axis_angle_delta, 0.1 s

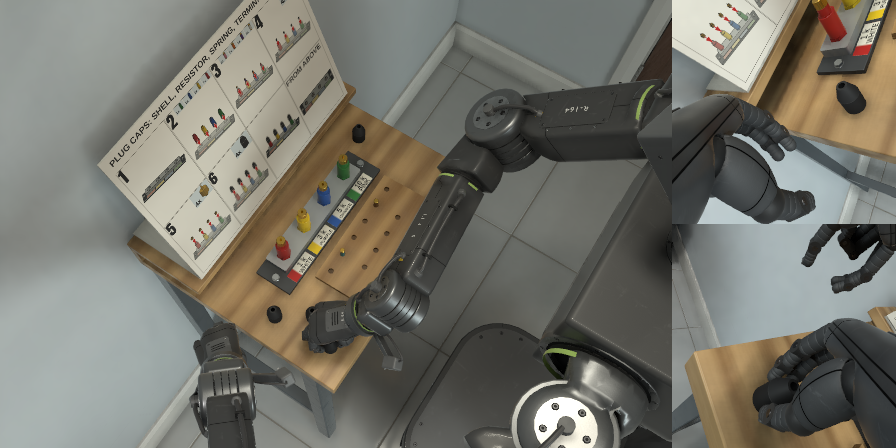R 379 174 22, 0 0 -100, 82 58 0, 18, tips 12 24 106, 21 55 106, 5 55 106, -8 34 55, -18 33 50. L 484 279 64, -1 -1 -100, -82 58 0, 36, tips 13 -15 105, 20 -63 106, 5 -63 106, -8 -34 55, -18 -32 50. Base. Camera 187 399 1189, 24 -32 -92, -83 -56 -2

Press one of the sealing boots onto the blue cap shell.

right position: 0.0 0.0 1.9; gripper: 0.3; thumb: 0.1 1.1 -0.3; index: -0.1 -0.5 -0.2; middle: 0.0 -0.2 -0.2; ring: 0.0 0.0 -0.2; little: 0.0 0.0 -0.1
left position: 0.0 -0.1 0.9; gripper: 3.6; thumb: 0.0 0.0 0.0; index: 0.0 0.0 0.0; middle: 0.0 0.0 0.0; ring: 0.0 0.0 0.0; little: 0.0 0.0 0.0
base: 0.0 0.0 0.0
